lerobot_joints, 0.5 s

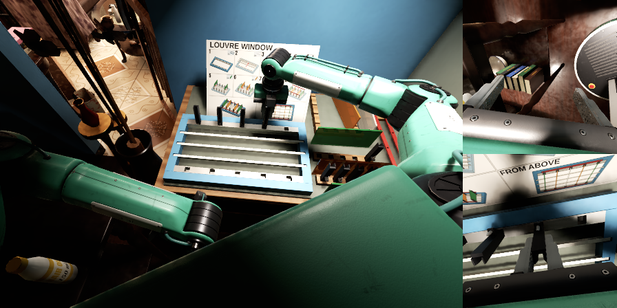R joints 55 55 -64 91 70 -86 61, 605 -386 120, 1 0 -100, -49 -87 0, 17. L joints 77 4 -120 123 -111 101 -97, 298 65 90, 16 46 -87, -66 -61 -44, 110. Torso joints 793. Base. Head -24 56. Camera 121 -31 712, 52 -23 -83, -40 -92 0
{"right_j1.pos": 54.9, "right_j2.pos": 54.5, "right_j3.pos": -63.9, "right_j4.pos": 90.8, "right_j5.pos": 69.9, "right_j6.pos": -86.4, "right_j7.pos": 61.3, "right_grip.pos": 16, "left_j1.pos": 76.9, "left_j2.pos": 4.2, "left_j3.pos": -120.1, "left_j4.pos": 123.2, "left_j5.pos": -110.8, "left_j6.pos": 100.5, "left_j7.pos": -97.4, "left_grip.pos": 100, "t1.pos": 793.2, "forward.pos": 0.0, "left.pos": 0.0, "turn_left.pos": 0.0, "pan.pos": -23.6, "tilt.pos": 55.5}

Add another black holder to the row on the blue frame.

{"right_j1.pos": 53.8, "right_j2.pos": 54.0, "right_j3.pos": -64.2, "right_j4.pos": 89.9, "right_j5.pos": 69.2, "right_j6.pos": -85.1, "right_j7.pos": 61.0, "right_grip.pos": 0, "left_j1.pos": 76.9, "left_j2.pos": 4.1, "left_j3.pos": -120.1, "left_j4.pos": 123.2, "left_j5.pos": -110.8, "left_j6.pos": 100.5, "left_j7.pos": -97.3, "left_grip.pos": 100, "t1.pos": 793.2, "forward.pos": 0.0, "left.pos": 0.0, "turn_left.pos": 0.0, "pan.pos": -23.6, "tilt.pos": 55.4}
